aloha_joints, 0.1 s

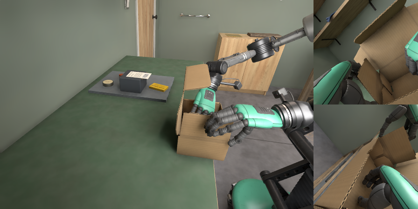R joints 51 33 -63 89 69 -51 -51, 516 -27 20, 31 -1 -95, 4 100 0, 30, tips 15 25 124, 21 70 125, 4 70 125, -13 70 121, -27 72 110. L joints 0 28 -27 129 -26 -56 49, 483 146 116, 55 3 -83, -83 -2 -56, 71, tips 15 -4 124, 21 -89 126, 4 -90 125, -12 -89 122, -27 -91 108. Torso joints 283. Base. Camera 620 532 425, 9 -85 -51, -99 -11 2
[-0.007, 0.491, -0.466, 2.253, -0.454, -0.986, 0.852, 0.74, 0.015, -0.004, 0.124, 0.021, -0.089, 0.126, 0.004, -0.090, 0.125, -0.012, -0.089, 0.122, -0.027, -0.091, 0.108, 0.883, 0.571, -1.097, 1.560, 1.201, -0.889, -0.898, 0.31, 0.015, 0.025, 0.124, 0.021, 0.070, 0.125, 0.004, 0.070, 0.125, -0.013, 0.070, 0.121, -0.027, 0.072, 0.110, 0.283, 0.000, 0.000, 0.000]

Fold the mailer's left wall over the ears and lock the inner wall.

[-0.064, 0.466, -0.548, 2.236, -0.672, -0.966, 0.897, 0.74, 0.016, -0.003, 0.125, 0.021, -0.090, 0.125, 0.004, -0.090, 0.126, -0.012, -0.090, 0.122, -0.027, -0.092, 0.108, 0.881, 0.560, -1.113, 1.539, 1.185, -0.896, -0.897, 0.34, 0.015, 0.024, 0.124, 0.024, 0.075, 0.127, 0.004, 0.070, 0.125, -0.013, 0.070, 0.121, -0.027, 0.072, 0.110, 0.282, 0.000, 0.000, 0.000]
